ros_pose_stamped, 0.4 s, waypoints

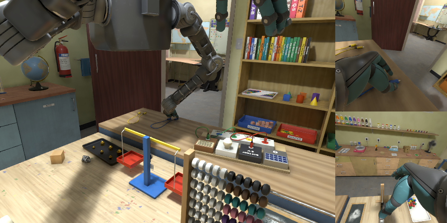R 616 -205 565, 10 44 -89, 98 -19 1, 96, tips 15 -12 123, 21 106 124, 4 106 125, -13 107 122. L -167 425 30, 5 66 -75, 100 -10 -1, 13, tips 15 -27 124, 15 -67 126, 6 -43 74, -10 -40 66. Base. Camera 801 -549 539, -69 64 -33, 68 74 2
right_pose: {position: {x: 0.6161, y: -0.2051, z: 0.5651}, orientation: {x: -0.750, y: -0.621, z: -0.182, w: 0.141}}
right_gripper: {position: 0.0960}
right_thumb: {thumb_x: 0.0149, thumb_y: -0.0120, thumb_z: 0.1231}
right_index: {index_x: 0.0211, index_y: 0.1056, index_z: 0.1242}
right_middle: {middle_x: 0.0039, middle_y: 0.1063, middle_z: 0.1253}
right_ring: {ring_x: -0.0126, ring_y: 0.1067, ring_z: 0.1216}
left_pose: {position: {x: -0.1670, y: 0.4250, z: 0.0301}, orientation: {x: -0.694, y: -0.626, z: -0.260, w: 0.244}}
left_gripper: {position: 0.0132}
left_thumb: {thumb_x: 0.0151, thumb_y: -0.0268, thumb_z: 0.1240}
left_index: {index_x: 0.0152, index_y: -0.0669, index_z: 0.1258}
left_middle: {middle_x: 0.0063, middle_y: -0.0431, middle_z: 0.0737}
left_ring: {ring_x: -0.0102, ring_y: -0.0400, ring_z: 0.0663}
base: {forward: 0.0000, left: 0.0000, turn_left: 0.000}

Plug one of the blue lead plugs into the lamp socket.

right_pose: {position: {x: 0.6161, y: -0.2048, z: 0.5654}, orientation: {x: -0.750, y: -0.621, z: -0.182, w: 0.141}}
left_pose: {position: {x: -0.1673, y: 0.4296, z: 0.0103}, orientation: {x: -0.692, y: -0.627, z: -0.261, w: 0.245}}
left_gripper: {position: 0.0135}
left_thumb: {thumb_x: 0.0150, thumb_y: -0.0264, thumb_z: 0.1239}
left_index: {index_x: 0.0151, index_y: -0.0666, index_z: 0.1258}
left_middle: {middle_x: 0.0062, middle_y: -0.0435, middle_z: 0.0731}
left_ring: {ring_x: -0.0102, ring_y: -0.0404, ring_z: 0.0655}
base: {forward: 0.0001, left: 0.0000, turn_left: 0.000}
